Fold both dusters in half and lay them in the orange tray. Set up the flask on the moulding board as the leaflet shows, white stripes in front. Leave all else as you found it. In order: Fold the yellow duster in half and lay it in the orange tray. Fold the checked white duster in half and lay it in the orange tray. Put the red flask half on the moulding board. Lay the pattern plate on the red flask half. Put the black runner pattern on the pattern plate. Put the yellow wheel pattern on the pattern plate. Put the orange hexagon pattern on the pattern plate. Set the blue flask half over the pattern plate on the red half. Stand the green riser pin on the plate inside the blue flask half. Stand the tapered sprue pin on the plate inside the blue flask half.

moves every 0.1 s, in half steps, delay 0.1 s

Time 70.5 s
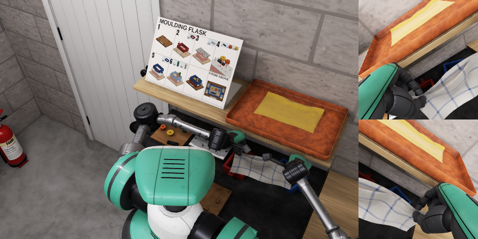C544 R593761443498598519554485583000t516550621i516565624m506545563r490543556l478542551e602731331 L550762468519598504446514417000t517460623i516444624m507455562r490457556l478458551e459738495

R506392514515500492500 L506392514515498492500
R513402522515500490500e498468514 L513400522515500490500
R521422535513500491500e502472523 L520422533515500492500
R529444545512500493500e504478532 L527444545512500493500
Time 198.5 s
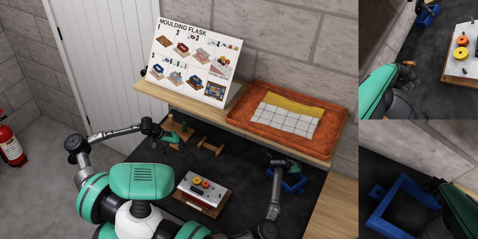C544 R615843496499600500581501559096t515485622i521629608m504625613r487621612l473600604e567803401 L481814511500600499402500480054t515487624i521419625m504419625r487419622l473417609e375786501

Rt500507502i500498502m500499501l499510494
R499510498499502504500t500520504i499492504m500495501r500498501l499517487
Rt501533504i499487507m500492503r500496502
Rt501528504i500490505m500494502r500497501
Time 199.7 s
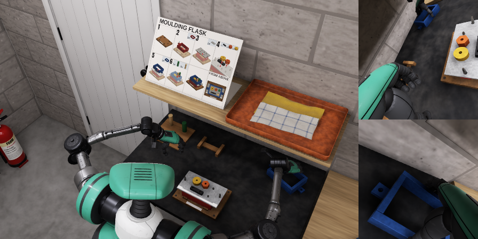C544 R614844496498600500581502558096t515498625i521623611m504623614r487623612l472615594e567803401 L481814511500600499402500480054t515487624i521419625m504419625r487419622l473417609e375786501

hold
hold
L499498498
R501496498
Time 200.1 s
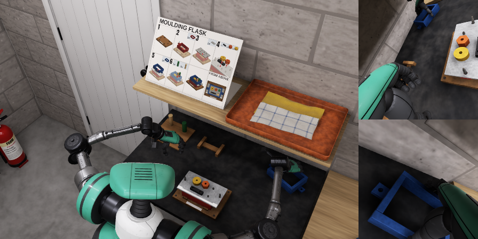C544 R614843496497600500581503558096t516497625i521623611m504623614r487622612l472615594e567803401 L481814511500600499402500480054t515487624i521419625m504419625r487419622l473417609e375786501

Rt498526502r501493503
R494492498
R482480497500498500500
R457470492500496500500
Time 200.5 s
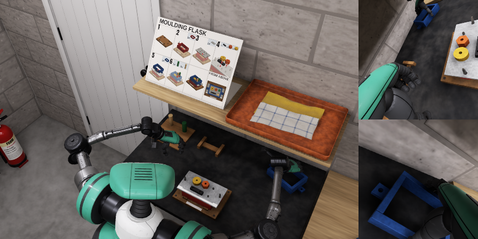C544 R614842496497600500581503558096t515498625i521623611m504623614r487623611l472615594e567803401 L481814511500600499402500480054t515487624i521419625m504419625r487419622l473417609e375786501

R428462484500492500500
R404462480499490502500
R394458477499488502500r501491504
R390460478499488502500
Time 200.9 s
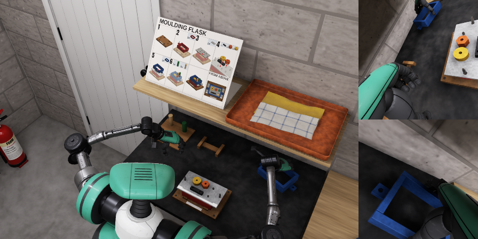C544 R599835493497600500578502563096t515498625i521623611m504623614r487623611l472615594e569802395 L481814511500600499402500480054t515487624i521419625m504419625r487419622l473417609e375786501

R390460478499488502500
R390460476499488502500
R390460476499488502500
R390460476499488502500
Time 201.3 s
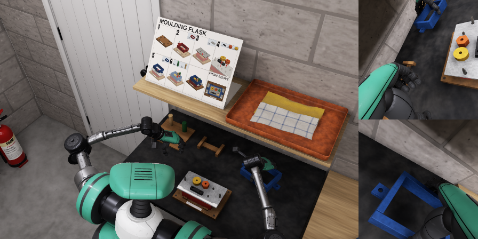C544 R577827488497600500573502569096t515498625i521623611m504623614r487623611l472615594e571801389 L481814511500600499402500480054t515487624i521419625m504419625r487419622l473417609e375786501

R390462476499488502500
R390462476498488501500
R389464475498488501500t497524502
R389464475500488500500
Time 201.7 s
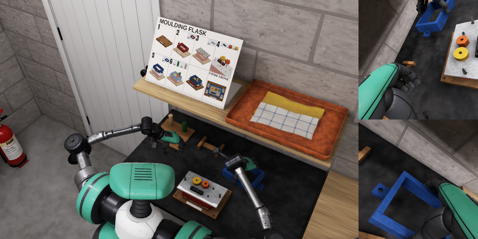C544 R556820483497600499567503574096t515498625i521623611m504623614r487623611l472615594e571800389 L481814511500600499402500480054t515487624i521419625m504419625r487419622l473417609e375786501

R389466475500488500500
R389470475499488502500
R387474475498488501500e495466542
R387484473498488501500e498444537
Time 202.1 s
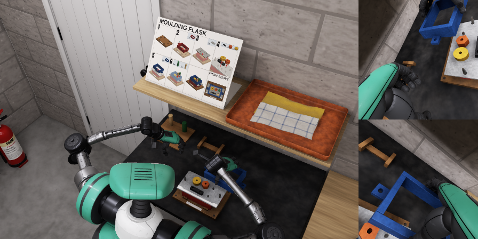C544 R534814478497600499561502579096t514498624i521623611m504623614r487623611l472615594e570799396 L481814511500600499402500480054t515487624i521419625m504419625r487419622l473417609e375786501

R390498471499488502500t499524502r501490505e494434536 Le498492499
R408516474499490502500e491456531
R438534483499492502500e493486519
R469534491499494502500i500490504r500489505
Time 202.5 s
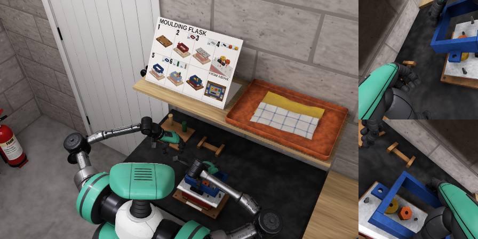C544 R513816473497600499554503584096t515498624i521623611m504623614r487623612l472616594e568788404 L481814511500600499402500480054t515487624i521419625m504419625r487419622l473417609e375784501

R488520497
hold
hold
R498504501499500498500
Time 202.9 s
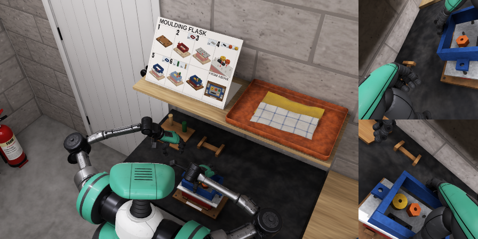C544 R511819473496600498553503585096t515498624i521622611m504622614r487622612l472616593e568789404 L481814511500600499402500480054t515487624i521419625m504419625r487419622l473417609e375784501

R495510503499502496500
R495516503
R498516501
R500520500
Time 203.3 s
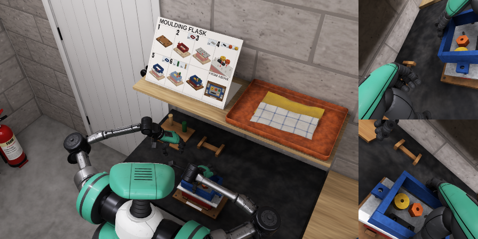C544 R510822473498600498554503584096t514498624i521622611m504622614r487622612l472616593e567790406 L481814511500600499402500480054t515487624i521419625m504419625r487419622l473417609e375784501

R500522500
R498526499
R498526499
hold
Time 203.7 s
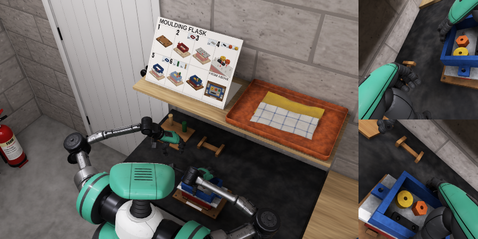C544 R510827473498600498554503584096t514498624i521622611m504622614r487622612l472616593e567792405 L481814511500600499402500480054t515487624i521419625m504419625r487419622l473417609e375784501

R500504500
hold
hold
Rt502512502i500496502m500496501r501495503l500501499 L502502515500492500500r500499500
R502500501t499500500i500500501m500500501r500500501l500500501 L505504533500482500500
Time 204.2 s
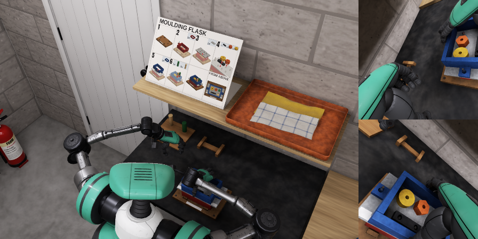C544 R510828473498600498554502584096t514498624i521622611m504622614r487622612l472616593e568793405 L481814511500600499402500480054t515487624i521419625m504419625r487419622l473417609e375784501

R501500502498500501500t499499499i500501499m500501499r500501499l500501499 L509508550500472500500
R501498502t497499499i500501499m500502498r500501498l500502498 L513508560500466500500
R501486502t499498499m500502497r500502497 L513510566502462501500
R503472503t498498499m500503497r500503497l500503497 L514510568502462501500
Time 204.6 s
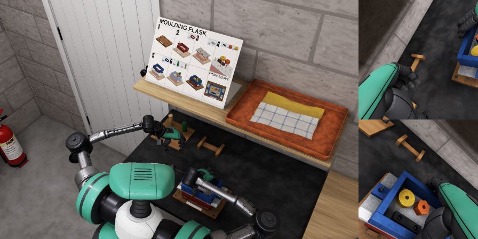C544 R511828474498600497554503584096t514495623i521624610m504624613r487624611l472617592e567793405 L482815519500600499407500464054t515487624i521419625m504419625r487418622l473417609e377785502

R508458500t499482490i500502499m500505496r500507494l498507492 L512510568502462501500
R519450499501500498500t501474484i500504498 L513510566500462500500
R547444496t503476487i500504498m500503498 L513510566501462498500
R573440491t504485492i500503498 L515510566502462499500
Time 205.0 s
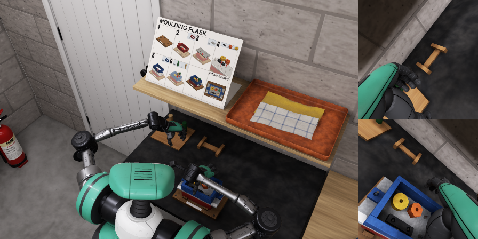C544 R512821474498600497554503584096t511480616i521626609m504629609r487630606l470623586e568790405 L485817533500600499420500440053t515487624i521419625m504419625r487418622l473417609e383785505

R592444484502500501500t508492495m500501500 L515512566502464501500e537496510
R597446479t503497497i500501499 L515512564502464501500e540494511
R598450475t501498498 L513510566502462501500
R597454473 L513512566502462501500
